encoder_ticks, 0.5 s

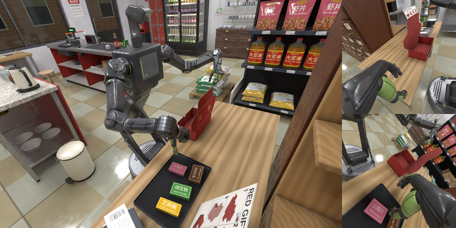R joints 49 40 -25 70 86 -105 -91, 500 -300 926, 11 2 -99, -25 97 -1, 69, tips 15 5 124, 24 88 125, 7 89 125, -10 40 66, -21 39 59. L joints 10 52 16 99 94 -98 -20, 376 370 966, -25 -34 -91, -78 62 -1, 44, tips 15 -17 124, 23 -76 126, 6 -76 125, -10 -40 66, -22 -39 60. Torso joints 435. Base. Camera 808 -749 1477, -50 66 -56, 82 57 -7
2601,2504,1768,2845,3026,856,1013,69,15,5,124,24,88,125,7,89,125,-10,40,66,-21,39,59,2166,2639,2235,3169,3114,928,1822,44,15,-17,124,23,-76,126,6,-76,125,-10,-40,66,-22,-39,60,435,0,0,2048

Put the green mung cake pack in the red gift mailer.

2598,2505,1770,2860,3027,856,1025,69,15,5,124,23,89,125,7,89,125,-10,40,65,-21,39,59,2159,2641,2244,3166,3117,925,1815,45,15,-18,125,23,-76,126,6,-77,125,-10,-40,66,-21,-39,59,435,65,-102,2055
